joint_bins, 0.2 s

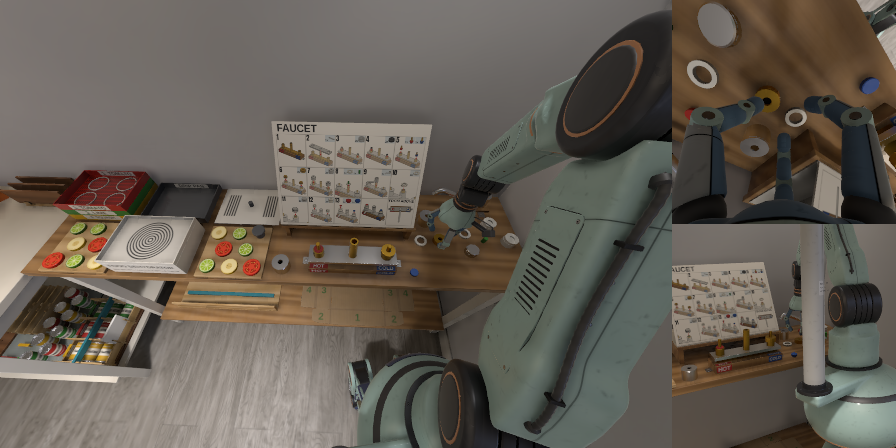R joints 23 25 116 5 33 -121, 384 -171 71, -1 1 -100, -5 100 1, 53, tips 0 -34 146, 30 17 147, -30 17 147. Torso joints 289. Base. Camera 43 202 689, 56 -7 -82, -12 -99 0

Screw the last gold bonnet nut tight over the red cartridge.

131 139 119 130 125 84 95 128 128 128 128 128 128 128 128 128 128 128 128 128
